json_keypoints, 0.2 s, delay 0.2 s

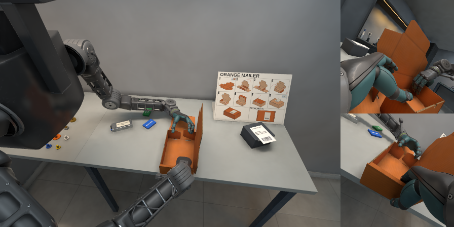R 497 -14 883, 2 7 -100, 9 99 7, 16, tips 17 30 124, 20 61 125, 4 61 125, -12 61 121. L 486 204 932, -4 -96 -27, -93 14 -35, 74, tips 28 -5 125, 21 -94 126, 4 -95 125, -12 -96 121. Base. Camera 505 -424 1607, -9 75 -66, 99 10 -2
{"right": {"points": [494.7, -21.8, 1003.1, 495.7, -31.9, 882.1, 499.0, 4.2, 884.6], "thumb": [16.6, 29.7, 124.5], "index": [20.4, 61.5, 124.7], "middle": [4.1, 60.8, 125.2], "ring": [-12.3, 60.9, 121.3]}, "left": {"points": [491.3, 319.5, 964.7, 442.3, 210.6, 916.1, 529.7, 197.4, 948.8], "thumb": [27.8, -5.0, 125.1], "index": [20.8, -94.0, 125.8], "middle": [4.0, -94.5, 125.3], "ring": [-11.6, -95.6, 121.3]}, "base": [0.0, 0.0, 0.000]}

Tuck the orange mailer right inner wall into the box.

{"right": {"points": [496.0, -22.1, 997.8, 494.6, -30.3, 877.0, 497.5, 0.7, 878.9], "thumb": [15.4, 37.5, 124.5], "index": [21.1, 64.8, 124.9], "middle": [4.1, 61.8, 125.2], "ring": [-12.3, 62.9, 121.3]}, "left": {"points": [488.6, 318.7, 958.8, 437.6, 210.3, 908.8, 529.5, 196.3, 944.2], "thumb": [15.0, 0.3, 124.5], "index": [20.8, -94.0, 125.9], "middle": [4.1, -93.9, 125.3], "ring": [-12.8, -95.0, 121.8]}, "base": [0.1, 0.0, 0.000]}
